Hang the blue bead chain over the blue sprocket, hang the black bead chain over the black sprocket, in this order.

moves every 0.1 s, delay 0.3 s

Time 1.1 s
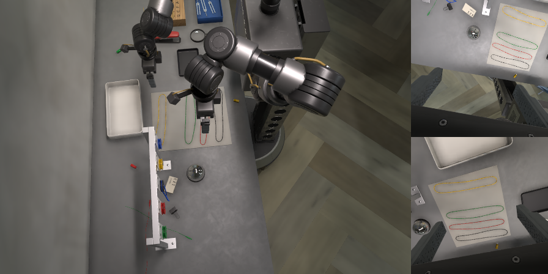C569 R452772426500600500494500600110e480686482 L503718356500600500494500600110e566657342

hold
B499500503
B497500510
B494500520
B490500532
B487500542
R503499498 L504499499 B484499552
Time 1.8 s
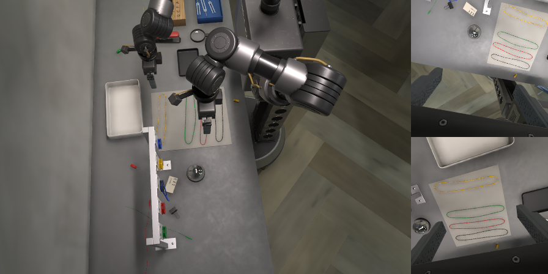C569 R453773423500600500491500600110e480686480 L506718354500600500491500600110e570657342

B481499560
B478499566
L502500500 B477499572
B475498579
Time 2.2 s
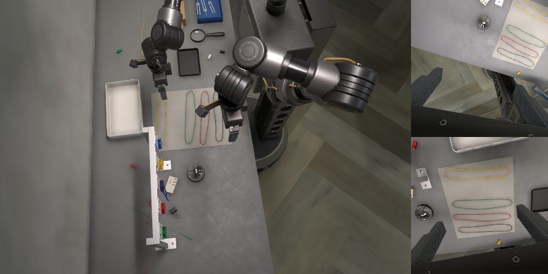C569 R466773407500600500477500597110e485686468 L528718347500600500477500597110e592657344

R501499500 B474498583
B473498584
B473498585
B472498587
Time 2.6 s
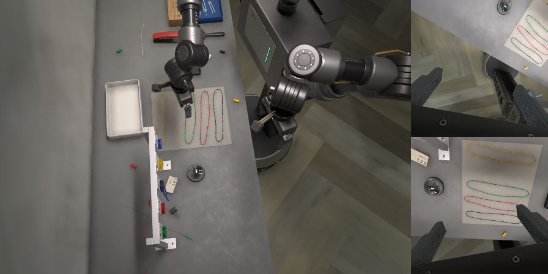C569 R489773387500600500457500590110e494686450 L563718341500600500457500590110e626657352

B473498584
B474498582
B476498577
B477498571
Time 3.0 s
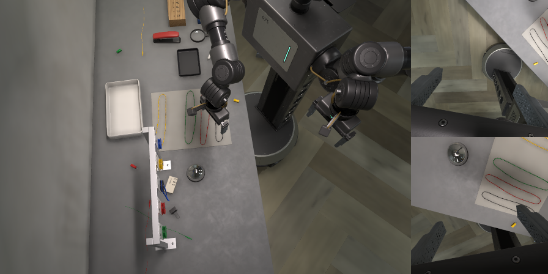C569 R519772371500600500437500577110e509686434 L602718345500600500437500577110e661657371

B479498564
R498500501 B482499555
B485499547
B488499537
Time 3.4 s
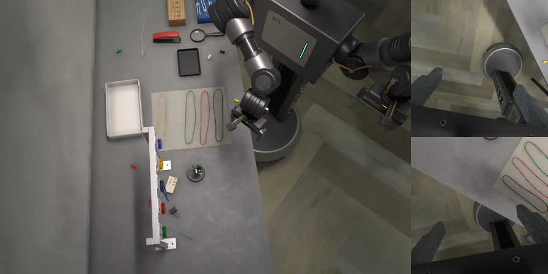C569 R545772364500600500423500564110e521686425 L630718353500600500423500564110e681657387

L496500499 B491499529
R498501500 B494499517
hold
L498500499
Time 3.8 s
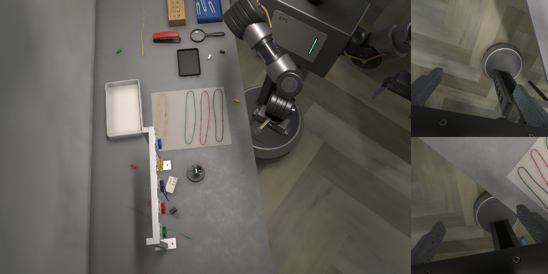C569 R563772363500600500415500553110e534686418 L650718364500600500415500553110e698657406

R498500500
hold
hold
hold
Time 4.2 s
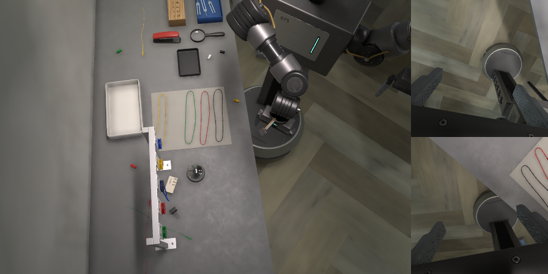C569 R564773363500600500415500552110e534686418 L651718364500600500415500552110e699657408

R497500499499507500460 B500500500
R491500496498517501460
R483500493496529502460
R478500490495539502460
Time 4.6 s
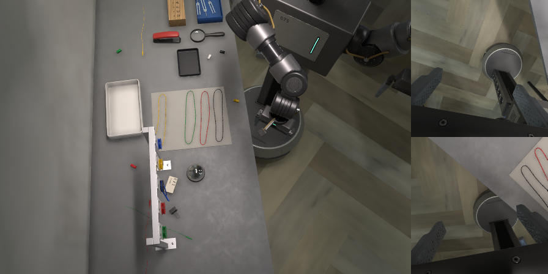C569 R564772363500600500415500553110e534686418 L651718364500600500415500552110e698657408

R475500488493547502460
R474500488493551502460
R473500488492553502463
R472500488490553501500e492504499
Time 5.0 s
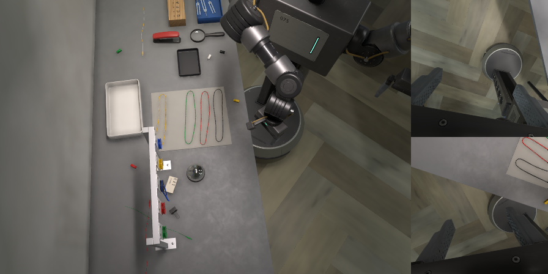C569 R557773359497600495447502585073e531688418 L651718364500600500415500552110e698657408

R472500487488553501500e493503500
R472500487487552500500e496501500
R472500487485553499500e495504498
R472499487484552499500e496502500
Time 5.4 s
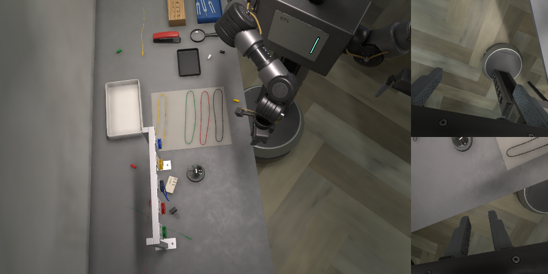C569 R545772353487598487526516595028e526691417 L651718364500600500415500552110e698657408

R472500488482551498500e496503498
R472500487481551498500e495505499
R472500487479550497500e495504499
R473500487477549496500e494506499
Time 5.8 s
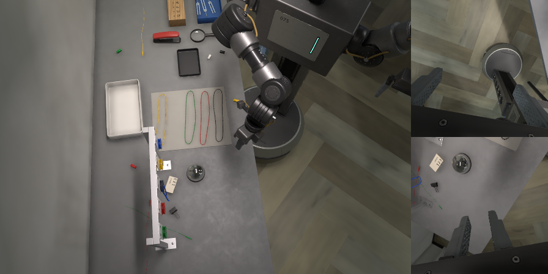C569 R535773349478596480578529556028e524693416 L651718364500600500415500552110e698657408

R473500488475548495500e494504500
R473500488474547494500e495506499
R472499487472545493500e493508498
R472500487471544492500e491512496
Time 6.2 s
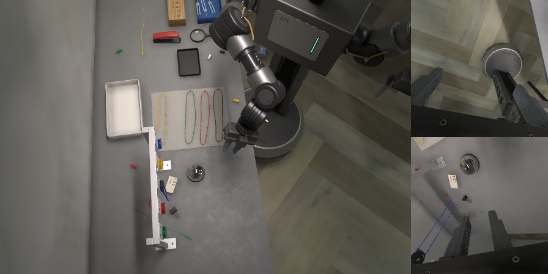C569 R524773343466590472594530483028e522694416 L651718364500600500415500552110e699657408

R472501487469544491500
R472500487467543490500
R473501488465540489500
R472500488464539489500e494510498
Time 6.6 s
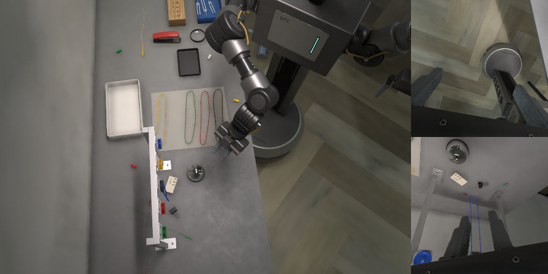C569 R512773338454581464564502423028e519698415 L651718364500600500415500552110e698657408

R472500488462538488500e496510498
R474499487461536487500
R473500487460534486500
R472500487459531486500
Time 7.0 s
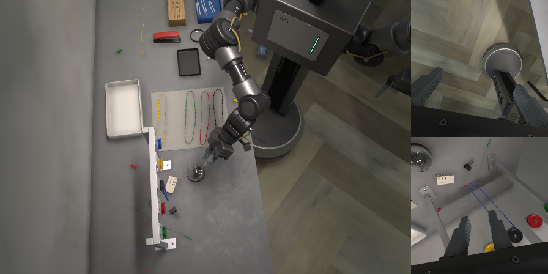C569 R500773332442568455504447415028e515705413 L651718364500600500415500552110e698657408

R472500487457529485500
R472500488456527484500
R473500488455525483500
R474500488454523484500
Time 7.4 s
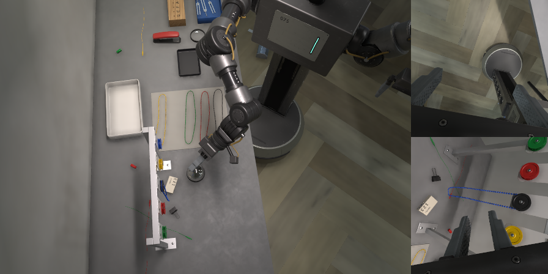C569 R490773327433555449464417457028e511711412 L651718364500600500415500552110e698657408

R475500488456521485500
R477500490460518487500
R482500493469514490500
R488500495479509493500
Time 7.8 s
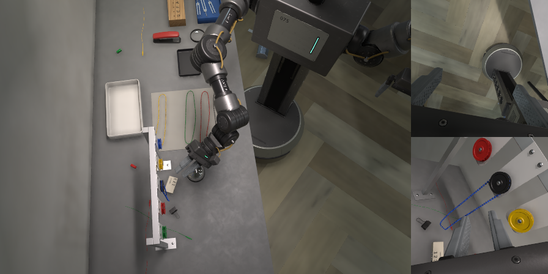C569 R478773321425536445440428535028e505725412 L651718364500600500415500552110e698657408

R495499497489504497500
hold
R500500500499500500500
hold
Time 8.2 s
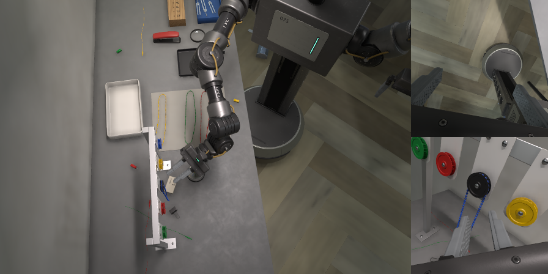C569 R472773319420526446441451564028e504731411 L651718364500600500415500552110e698657408

hold
R496501498
R493503495
R489504492
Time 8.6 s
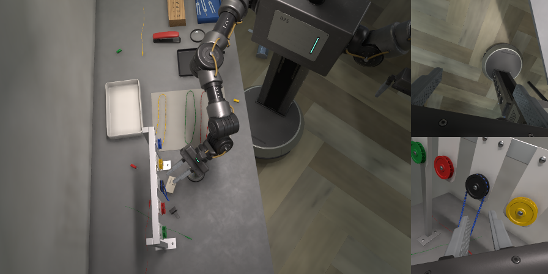C569 R472773319420526446441452565028e504731411 L651718364500600500415500552110e698657408

R488504491
R488504491
R491504493500500500471
R494502496
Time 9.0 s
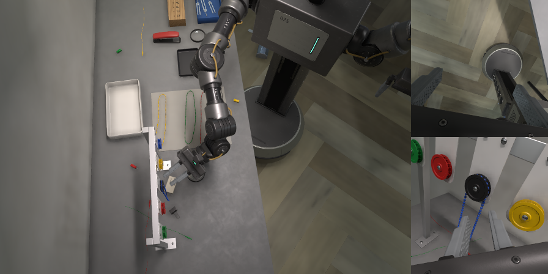C569 R468774316420526446441452565028e505733411 L651718364500600500415500552110e698657408

hold
hold
hold
hold
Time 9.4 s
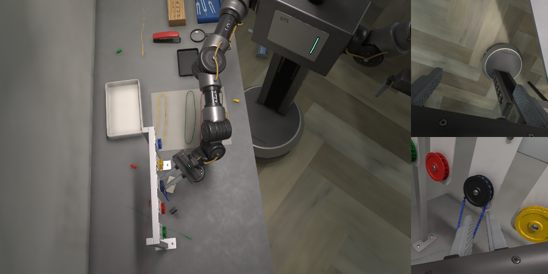C569 R466775314420526446441452565006e506734410 L651718364500600500415500552110e698657408

hold
R503498502502499502500
R505495504505498503500
R507492505507498505500
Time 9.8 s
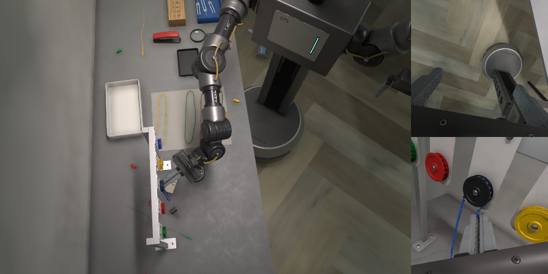C569 R466775314420526446441452565003e506734410 L651718364500600500415500552110e698657408

R507490505509498506500
R507488504512497507500e507487498
R506485503514496508500e508483499
R507481503516495510500
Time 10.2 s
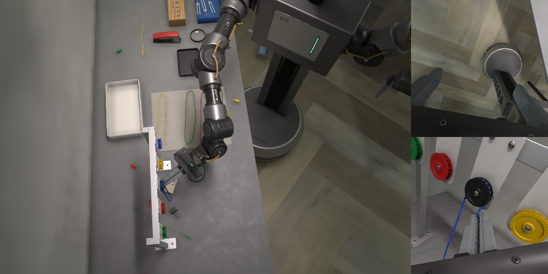C569 R468773315420526446442444560003e506732411 L651718364500600500415500552110e698657408

R508480503518494512500
R507478499519494513500
R505478495520494513500
R504479491520494513500
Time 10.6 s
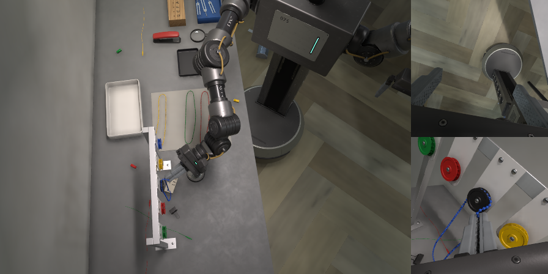C569 R470767317420526446447427543003e508726410 L651718364500600500415500552110e698657408

R506480490519494513500
R506485497517494511500
R507488505514495509500e498489503
R503491512512495508500e490485507
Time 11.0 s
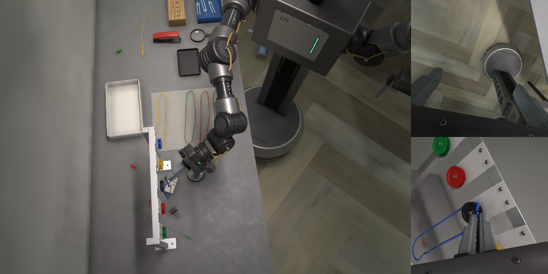C569 R473757314420526447462408512003e515720409 L651718364500600500415500552110e698657408

R501493515510496507500e488486508
R501497523508496506500e482482513
R503501531506496504500e478480515
R499502539504497502500e475478518
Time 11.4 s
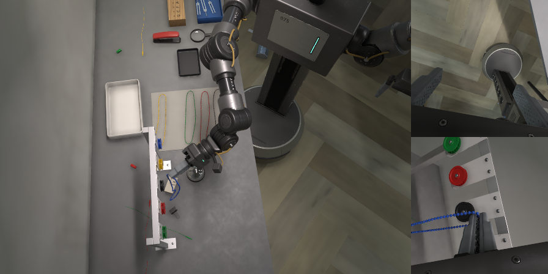C569 R475754317420526445473404495003e514716410 L651718364500600500415500552110e698657408

R495502545502498501500e473479521
R491503546501498500500e477478521
R489504544e485475520
R489502538501499500500e496473516
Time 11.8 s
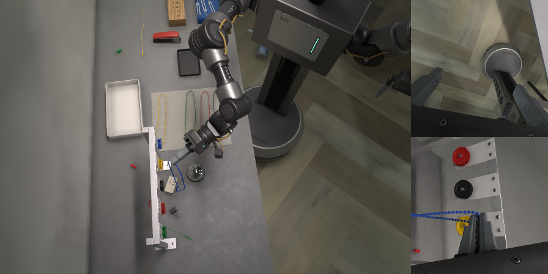C569 R475754329422526443478403486003e506708416 L651718364500600500415500552110e699657408

R492502533e502474513
R493502527e504478510
R493502523500500500500e500486509
R494501516
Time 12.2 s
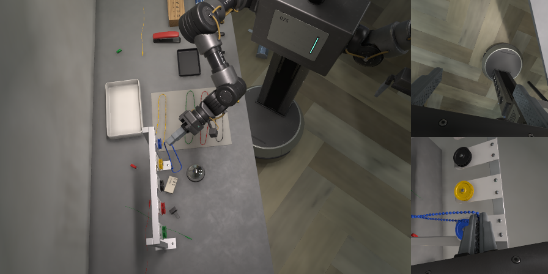C569 R471755346423526441480403484003e499698424 L651718364500600500415500552110e698657408

R494500511
hold
R499500502
hold
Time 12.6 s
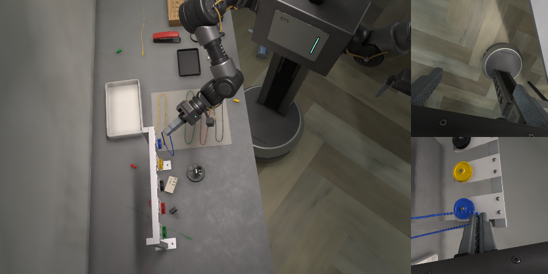C569 R469755355424526441480403484003e499691428 L651718364500600500415500552110e698657408

hold
hold
hold
hold
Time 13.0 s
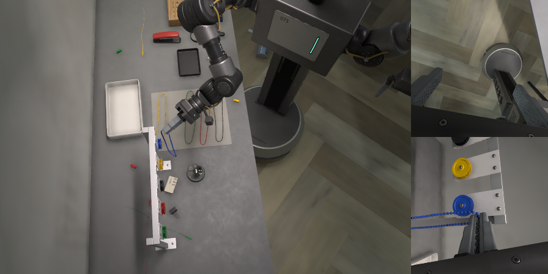C569 R468755355424526441480403484003e498691428 L651718364500600500415500552110e698657408

hold
R500500500
hold
hold
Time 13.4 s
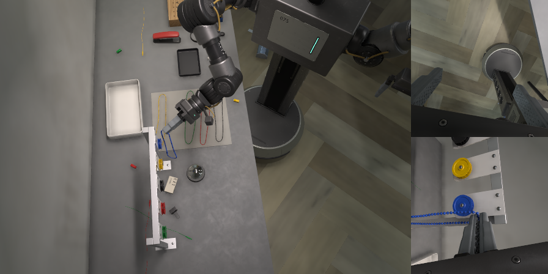C569 R468755355424526441480403484003e498691428 L651718364500600500415500552110e698657408

hold
hold
hold
hold
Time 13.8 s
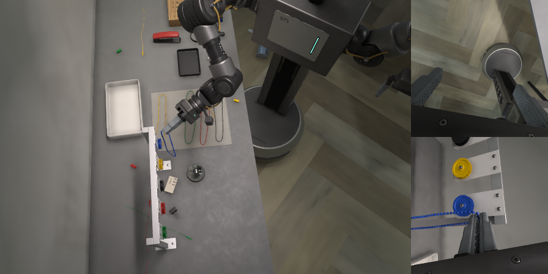C569 R468755355424526441480403484003e498691428 L651718364500600500415500552110e698657408

hold
hold
hold
hold
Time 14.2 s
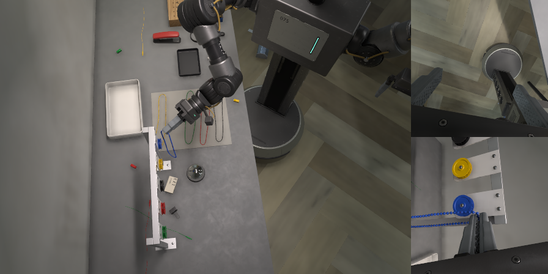C569 R468755355424526441480403484003e498691428 L651718364500600500415500552110e698657408

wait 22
R498500499
R497500498
R496501497
R496501497
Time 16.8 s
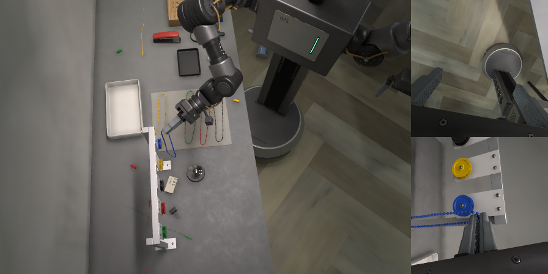C569 R468755355424526441480403484003e498691428 L651718364500600500415500552110e698657408

R496501497
R496500497
R496500496
R497500494
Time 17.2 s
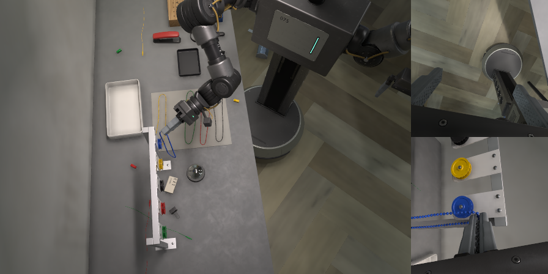C569 R466756354423526441480403484003e497692428 L651718364500600500415500552110e698657408

R499500491
R500500488501500500500
R501500484502499501500
R502501482503499503500
